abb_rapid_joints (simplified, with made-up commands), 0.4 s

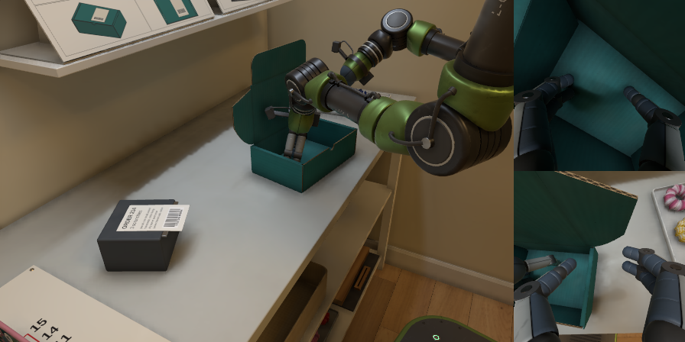R joints 0 -5 107 50 -76 64, 555 -114 904, 62 16 -77, 19 -98 -4, 65, tips 0 -42 142, 12 40 142, -12 40 143. L joints -19 4 89 20 -58 131, 531 58 801, 14 11 -98, 53 -85 -2, 72, tips 0 45 146, 12 -44 147, -12 -45 147. Torso joints 672. Base. Camera -5 747 1289, 59 -62 -51, -74 -67 -4
T_ROB_R: MoveAbsJ [-0.4,-4.6,106.7,50.3,-76.4,64.3], v10, fine, tool0;
T_ROB_R: g_MoveTo 64.5;
T_ROB_R: Set_thumb [0.0,-41.6,141.9];
T_ROB_R: Set_index [11.5,39.9,142.4];
T_ROB_R: Set_middle [-11.5,40.1,142.5];
T_ROB_L: MoveAbsJ [-18.5,3.5,89.5,20.2,-58.3,131.1], v10, fine, tool0;
T_ROB_L: g_MoveTo 71.8;
T_ROB_L: Set_thumb [0.0,44.7,145.7];
T_ROB_L: Set_index [11.5,-43.9,146.8];
T_ROB_L: Set_middle [-11.5,-44.6,146.7];
Set_torso [671.5];
Set_base [0.0,0.0,0.0];

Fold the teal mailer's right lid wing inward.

T_ROB_R: MoveAbsJ [8.5,6.6,99.7,61.0,-101.1,57.4], v150, fine, tool0;
T_ROB_R: g_MoveTo 66.1;
T_ROB_R: Set_thumb [0.0,-42.3,142.6];
T_ROB_R: Set_index [11.5,41.1,143.2];
T_ROB_R: Set_middle [-11.5,41.7,143.4];
T_ROB_L: MoveAbsJ [-18.5,3.5,88.0,20.5,-57.0,130.7], v20, fine, tool0;
T_ROB_L: g_MoveTo 69.7;
T_ROB_L: Set_thumb [0.0,45.5,146.5];
T_ROB_L: Set_index [11.5,-44.3,146.8];
T_ROB_L: Set_middle [-11.5,-38.4,148.1];
Set_base [0.0,0.1,0.0];
